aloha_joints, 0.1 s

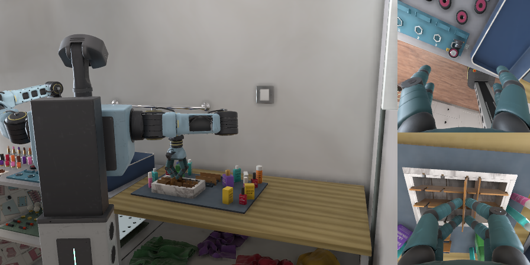R joints 81 77 -94 125 81 -81 -20, 377 -289 80, 0 1 -100, 36 93 1, 3, tips 19 -9 130, 19 10 131, -19 9 130, -19 -10 131. L joints 110 53 -99 89 -78 98 -54, 508 286 254, 0 0 -100, 0 -100 0, 112, tips 19 66 131, 19 -66 131, -19 -66 131, -19 66 131. Torso joints 661. Base. Camera -1180 -402 599, 98 1 -20, 0 -100 -2
[1.923, 0.931, -1.723, 1.558, -1.363, 1.704, -0.946, 1.00, 0.019, 0.066, 0.131, 0.019, -0.066, 0.131, -0.019, -0.066, 0.131, -0.019, 0.066, 0.131, 1.417, 1.348, -1.641, 2.187, 1.421, -1.407, -0.355, 0.02, 0.019, -0.009, 0.130, 0.019, 0.010, 0.131, -0.019, 0.009, 0.130, -0.019, -0.010, 0.131, 0.661, 0.000, 0.000, 0.000]

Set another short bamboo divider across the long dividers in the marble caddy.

[1.922, 0.929, -1.724, 1.557, -1.363, 1.704, -0.946, 1.00, 0.019, 0.066, 0.131, 0.019, -0.066, 0.131, -0.019, -0.066, 0.131, -0.019, 0.066, 0.131, 1.438, 1.373, -1.609, 2.098, 1.467, -1.442, -0.832, 0.04, 0.019, -0.010, 0.130, 0.019, 0.010, 0.130, -0.019, 0.009, 0.130, -0.019, -0.011, 0.131, 0.661, 0.000, 0.000, 0.000]
